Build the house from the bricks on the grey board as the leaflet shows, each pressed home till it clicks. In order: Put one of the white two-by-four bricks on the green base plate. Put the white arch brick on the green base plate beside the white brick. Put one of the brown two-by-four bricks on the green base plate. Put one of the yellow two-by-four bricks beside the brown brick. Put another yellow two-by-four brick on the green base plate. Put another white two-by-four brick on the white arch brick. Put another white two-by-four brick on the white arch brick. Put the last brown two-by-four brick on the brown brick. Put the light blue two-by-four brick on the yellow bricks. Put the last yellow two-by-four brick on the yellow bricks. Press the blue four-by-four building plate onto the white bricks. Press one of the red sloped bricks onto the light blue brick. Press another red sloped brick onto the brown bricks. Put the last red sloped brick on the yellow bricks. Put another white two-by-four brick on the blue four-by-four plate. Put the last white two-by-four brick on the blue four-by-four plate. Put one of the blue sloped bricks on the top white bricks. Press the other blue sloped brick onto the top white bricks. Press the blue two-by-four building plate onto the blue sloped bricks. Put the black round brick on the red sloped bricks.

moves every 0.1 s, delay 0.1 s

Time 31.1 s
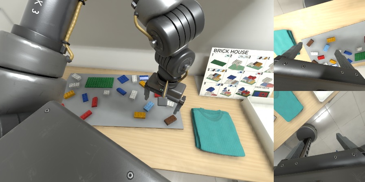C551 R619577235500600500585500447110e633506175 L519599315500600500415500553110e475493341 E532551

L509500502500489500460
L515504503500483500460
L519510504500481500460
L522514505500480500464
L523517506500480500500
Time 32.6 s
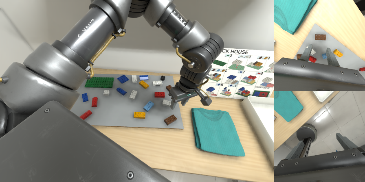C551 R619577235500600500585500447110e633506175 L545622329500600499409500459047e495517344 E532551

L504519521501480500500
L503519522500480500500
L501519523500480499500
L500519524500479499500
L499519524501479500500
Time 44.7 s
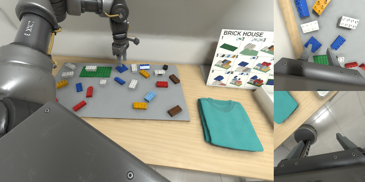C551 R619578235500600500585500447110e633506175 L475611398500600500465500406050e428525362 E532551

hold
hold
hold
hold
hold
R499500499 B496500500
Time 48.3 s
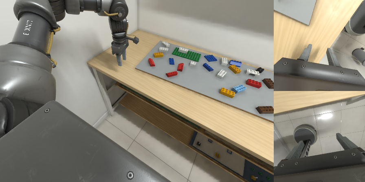C551 R619577235500600500585500447110e633506175 L475611398500600500465500406050e428524362 E532551

R500500498 L501500499 B500500517
L502500499 B502500506
R501501498 B510500500
L502499501 B523500500
B536500500
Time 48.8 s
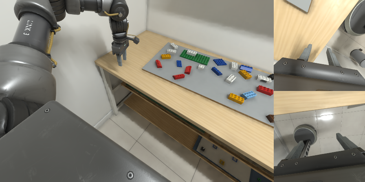C551 R619577235500600501585500447110e634506176 L475610398500600501465501406050e429524364 E532551

B546500501
B554500502
B560500502
B562500502
B562500502
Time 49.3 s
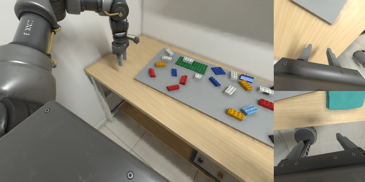C551 R619577235500600500585500447110e633506175 L475611398500600501465500406050e428524362 E532551

B562500503
B555500503
B547500502
B537500501
L499498497 B526500501
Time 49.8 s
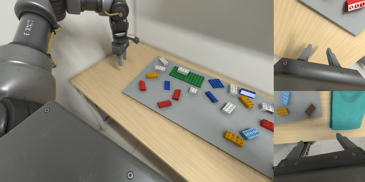C551 R619578234500600500585500447110e632506174 L475611398500600500465500406050e428524361 E532551

B514500501
hold
hold
hold
hold
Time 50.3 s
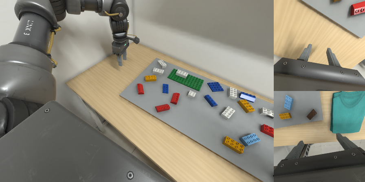C551 R619577235500600500585500447110e633506175 L475611398500600501465501406050e429524363 E532551

hold
R498501512502496500460 L511500500499501498500
R494502523503491500460e504496517 L522498497498502496500
R490503536505488500460e506495529 L536497496497503495500
R488505547506486500460e504491537 L547498495497503494500
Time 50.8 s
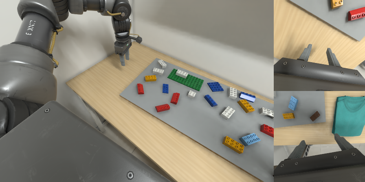C551 R617578243500600504590502456083e634505181 L483610397504600498463500407050e433525363 E532551

R487506555506485500460 L555497495497504494500
R485506559506485500460 L558496494496504493500
R484505561507485500460 L560496494496504493500
R484505562507485500460e502501552 L560496494497504493500
R484506561507485501500e500504550 L560496494497504493500
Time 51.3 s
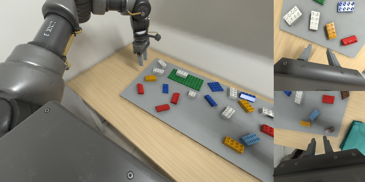C551 R610581271498599513598504481011e634500206 L512608394515599492457499410050e453526364 E532551

R484506561507485501500 L561496494497503493500
R484505562507484500500 L560499493496503493500
R484505562507484500500 L559500493497504493500
R484506562507485500500 L559503493497504493500
R484506561507485500500e487505545 L558506493497504493500
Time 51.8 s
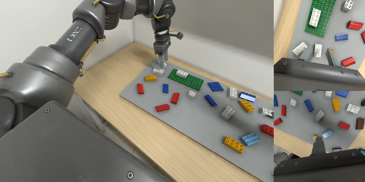C551 R602584302492597522600506508000e631501231 L542608391525595484451499413050e478531359 E532551

R484506561508485500500e485505543 L551512492497503493500
R484506561507485500500 L541515493497503493500
R483506561507485500500 L529515494497503494500
R482507561507485500500 L520512496498503495500
R483509561507485500500 L513508498499502496500
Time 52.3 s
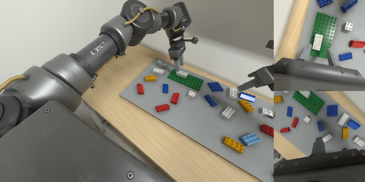C551 R593588332485594529594504534000e622506253 L561614387534591478446500416050e495541352 E532551

R483509560507485500500e474515542 L507504499
R482510560507485499500
R482513558507485499500 L500500500
R481517556507485500500
R481522552507485500500
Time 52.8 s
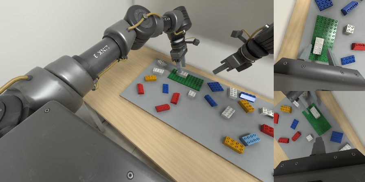C551 R584594361477591534582500557000e608517274 L563615387535591477445500416050e496543351 E532551

R482528541508485500500
R484531527508485499500
R489527516507486499500
R492519510505488500500
R495512506503493500500
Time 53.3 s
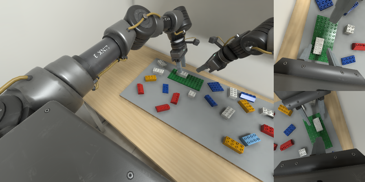C551 R576607374468587537565493575000e599531285 L563615387535591477445500416050e496543351 E532551

R497507503502497500500
R499503501
hold
hold
hold
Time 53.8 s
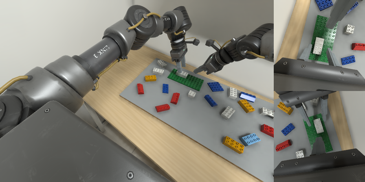C551 R576609375467587537563491577000e599532285 L563615387535591477445500416050e496543351 E532551

hold
R499507502 L503505498499500500496
R498515504 L506510496499501500500
R497522505 L507515496
R497522506500501500500 L505516499
R496520506 L502514499
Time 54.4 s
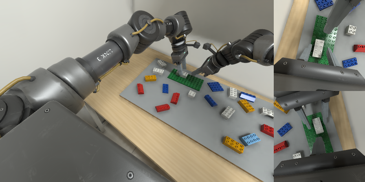C551 R574616377467587537564491577000e596538287 L565620386535591476444499417050e499547349 E532551

R496517505 L500510499
R497514503 L500505500
R499510502 L500503500500500500460
R500506501 L500501500500500500460
R500505500 L500500500500500500467
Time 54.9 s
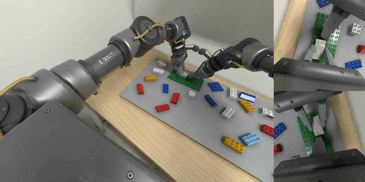C551 R574623379467587537564491576000e594544289 L565623386535590476444500417031e499549349 E532551

R499504500
R499505501
R499506501
R499508501
R499510501
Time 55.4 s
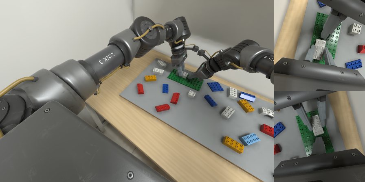C551 R574624379467587538564491576000e594545290 L565623387535591476444500417030e500549350 E532551

R499512502
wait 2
R498514502
R498516502
R498517502 L500499500
R498519503 L500498500
L500496500
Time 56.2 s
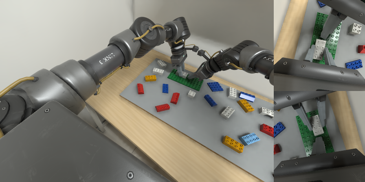C551 R574624380467586538564491576000e594546291 L565623387536590477444501417030e499550350 E532551

L499494500
L499492500
L499490501
L499489501
L498492502
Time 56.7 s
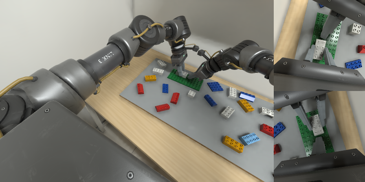C551 R574624380467586538564491576000e594546291 L565621387535591477444500417030e499547351 E532551

L500498504
L501499504
hold
hold
hold
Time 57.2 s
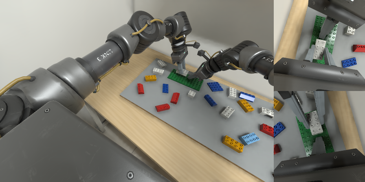C551 R574624380467586538564491576000e594546291 L565618387535591476444500417030e499546351 E532551

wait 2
L501504505
L501505506
L502506506
hold
L502504505
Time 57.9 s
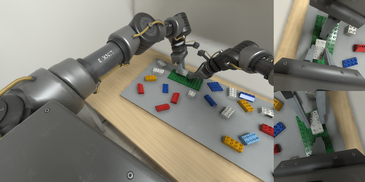C551 R574624380467586538564491576000e594546291 L565619388535591476444500417030e500547351 E532551

hold
hold
hold
R498516502 L496505507
R498513502 L491508511499499500500
R499511502 L492510510
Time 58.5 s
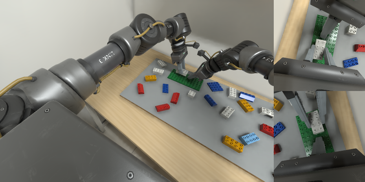C551 R574624380467586538564491576000e594546291 L564620389535591477445500417030e498548351 E532551

R499509501 L497509505
L500508502
L501508501
L501513500e504510497
L502519500
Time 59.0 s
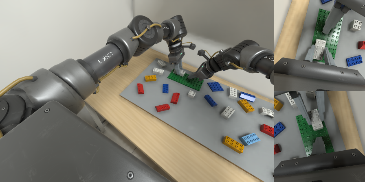C551 R574624380467586538564491576000e594545290 L562622390536590476445500416030e498550351 E532551

R499508501 L502520500
R499507501 L502520500500500501500
R499505501 L501515501
R499503501 L500510501
L500509501
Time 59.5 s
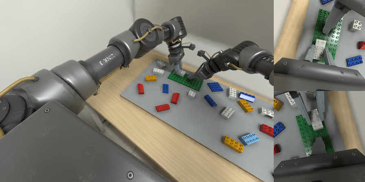C551 R574624380468586539564490576000e594545291 L562623390536590476445500416030e499550351 E532551

hold
hold
L500505500
L500503500
L500502500
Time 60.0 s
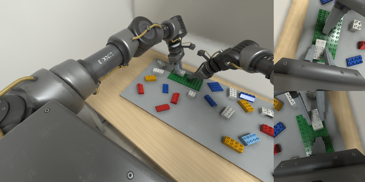C551 R574624379467587538564491576000e594545290 L562622390536590476445500416030e498549351 E532551

hold
L500503500
L500504500
hold
L500505500
hold
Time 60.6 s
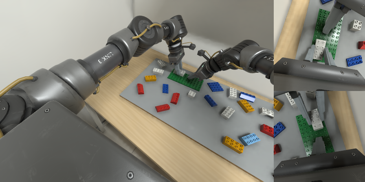C551 R574624379467587538564491576000e594545290 L562623390536590476445500416030e498549351 E532551

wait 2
L500504500
L500503499500501501500
L500503498
L500503497
L499504498
hold
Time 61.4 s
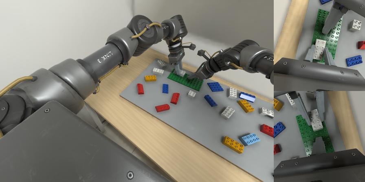C551 R574624379467587538564491576000e594545290 L562623389536590476445500417030e497549351 E532551

L500505499
L500504500
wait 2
L500508500
L501512499
L501516499
L502519499
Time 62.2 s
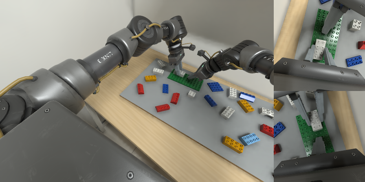C551 R574624379468587538564491576000e594545290 L562624389536590476444500417031e498550351 E532551

R500503501 L502517499
L501516499
L501511499
L500506500
L500505500
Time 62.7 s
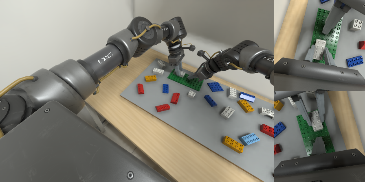C551 R573624379467587538564491576000e594545290 L562624389536590476445500417030e497550352 E532551

hold
hold
R504493500499502499500 L500505500500500501513
R506482497497504499500
R509467491496506499500 L500503500
R510461483495507499500 L500501500
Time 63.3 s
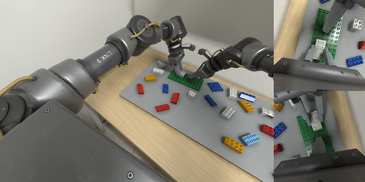C551 R574619378469588536566493574000e595539289 L562624389536590476445500417039e497549351 E532551

R514460470495508498500 L501496499
R515466458495508498500 L501493499
R515472449495508498500e535462465 L500490499
R515477444494507499540 L500490500500499501536
R515482443494507499540 L500489500499496501500
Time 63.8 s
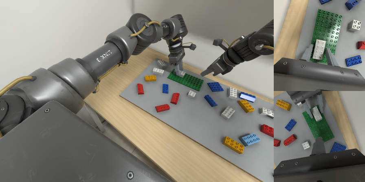C551 R581602359477591533576496565000e610520274 L562621388535590476445500417043e496547351 E532551

R516485442494507498540 L500490501499492502500
R516487441494508498540 L498491501499486503500e495494501
R516488442494508499540e524481460 L497491501498483504500e494494503
R517489441494508499540e522482459 L494492502498481504500e489495506
R517491441494507498540e520484458 L493493503498480505500e488493508
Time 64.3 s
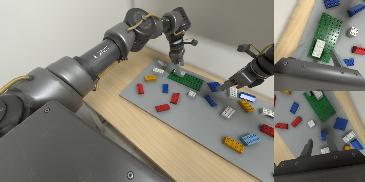C551 R589595331483595528584499554059e624510254 L561616389535592481463495407079e494543352 E532551

R517492440494507498540e519487457 L491494502497480505500e485495508
R517492441494508499529e517490457 L491495502497481504500e485497508
R518492441494508499500e516491455 L490496502498481504500
R517493441494508499500e514493455 L490497502498481505500
R517494440494508498500e513494454 L489498503498480505500
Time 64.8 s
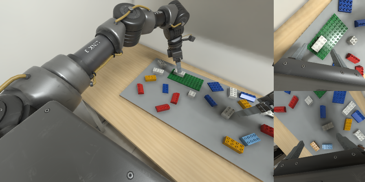C551 R598590302489597521590501543109e633505231 L557614390533594489496490401079e487542356 E532551

R518494440494508498500e511496452 L490498502498480504500
R518494440494507499500e509499451 L490498503498480504500
R518494441494507499500 L489498502497481504500e492496503
R518494441494508499500 L489498502498481505500e494494502
R518494440494508498500 L489499502498481505500e493491502
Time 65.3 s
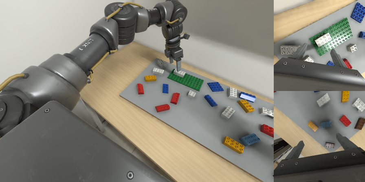C551 R607587273494599514595501531109e637505206 L551613391529596496531487406079e482540359 E532551

R517494440494508498500 L490499502498481504500
R517494441493508499500 L489499502498480504500
R515495448493508499500 L489499502498480504500e499494500
R513496455494508499500 L489500502497481505500e498491499
R510497466494507498500e495503475 L489499502497481505500e500490499
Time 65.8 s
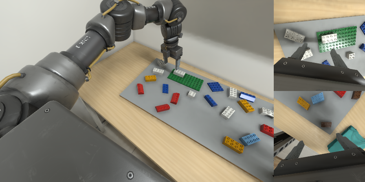C551 R615584245498600505599501517109e638512183 L546613393522598501562487422079e480537359 E532551

R507497475495506499500e492494483 L488499502497481505500e501491498
R504497484496504499500e493491490 L488499502498481504500e501492498
R502498492e496495494 L489499502498481504500e502492498
R501500496 L489500502498480505500e503493497
L489499502498480505500e506492496
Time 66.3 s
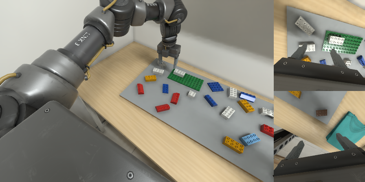C551 R618583235500600500600500510109e636510177 L541612393514599503585490448079e481533358 E532551

L489499501498481505500e505493496
L489499501498481504500
L489499501498481504500e506496497
L488499501497481504500e506497497
L490499501498482504500e507495496
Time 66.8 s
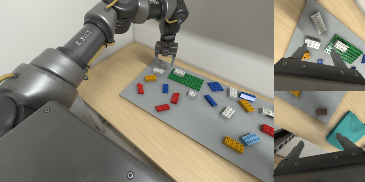C551 R618583235500600500599500510109e636510177 L535612394505600502598495479079e483531356 E532551

L492500500498485504500e506497496
L494499500499490503500
L495499501
hold
hold
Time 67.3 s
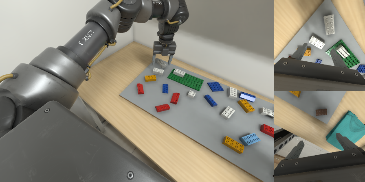C551 R618583235500600500599500510109e636510177 L532611394500600500600500498079e484530356 E532551

hold
R500500500
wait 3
L499499498
L499498497
L499497497
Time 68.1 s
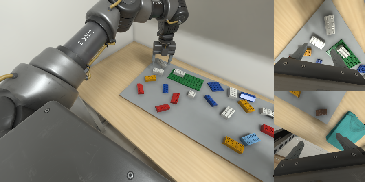C551 R618583235500600500599500510109e636510177 L531611394500600500600500497079e483529356 E532551

hold
hold
hold
R500498500 L500498500
R500493500e500493500 L500493500e499493501
R500485500e500484500 L500485500e499484501
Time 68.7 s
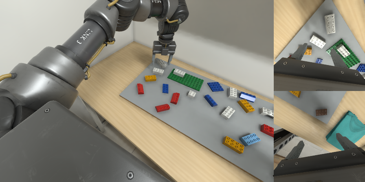C551 R618583235500600500599500510109e636510177 L531610393500600500600500497079e483529356 E532551

R499477500e500477500 L499477500e499477500
R499472500e499474500 L499472499e499474499
R500471500e499474499 L500471500e500474499
R500474500e499475500 L500474500e500475500
R500476500e500476500 L500476500e500476500
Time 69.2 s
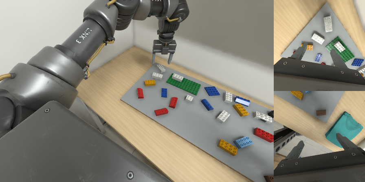C551 R618581235500600500599500510109e635509177 L531609394500600500600500497079e483528356 E532551

R500479500e501478500 L500479500e499478501
R500484500e502481501 L500485500e499482501
L499493500
hold
hold
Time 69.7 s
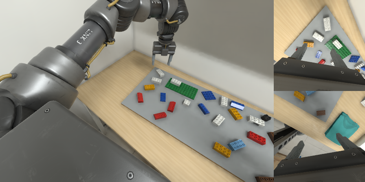C551 R618583235500600500599500510109e636510177 L531611393500600500600500497079e483529356 E532551

L501499500
hold
hold
B496500501
B487500502
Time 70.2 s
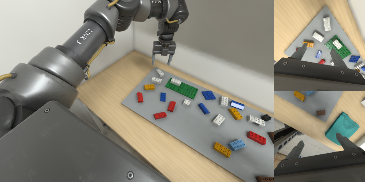C551 R618583235500600500599500510109e635510177 L531611393500600500600500497079e483529356 E532551

B475500503
B463500505
B453500507
B445500509
B440499509
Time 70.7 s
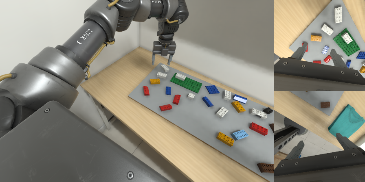C551 R618583235500600500599500510109e636510177 L531611393500600500600500497079e483529356 E532551

B438499510
B437499508
B440500507
B445500506
B454500507
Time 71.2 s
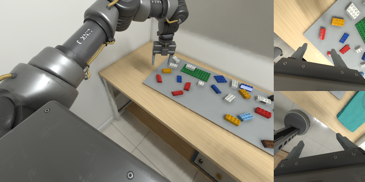C551 R618583236500600500599500510109e636510178 L532610394501600501600499497079e484529357 E532551

B464500506
B476500504
B488500502
B497500497
B501500488
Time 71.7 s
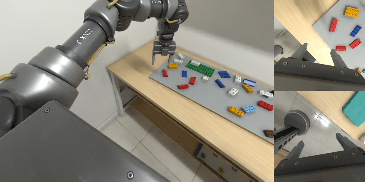C551 R618583235500600500599500510109e636510177 L531610394501600500600499497079e483529356 E532551

B501500476
R500500498 L501499499 B500500465
L501498497 B499500455
B500500447
R500500499 L501500499 B500500438
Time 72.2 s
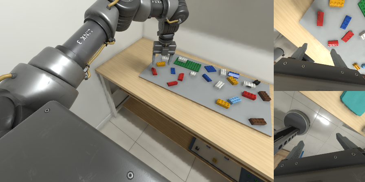C551 R618583235500600500599500510109e636510177 L532610393500600500600500497079e483529356 E532551

B500500433
B500500428
R500500498 L500499499 B500500424
B500500422
B500500422
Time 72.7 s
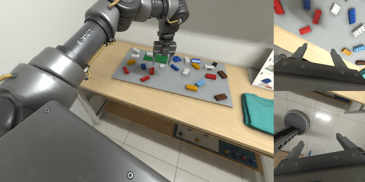C551 R618583235500600500599500510109e636511176 L532611393500600500600500497079e483529356 E532551

B500500421
B500500424
B500500430
R499499500 B500500434
B500500442
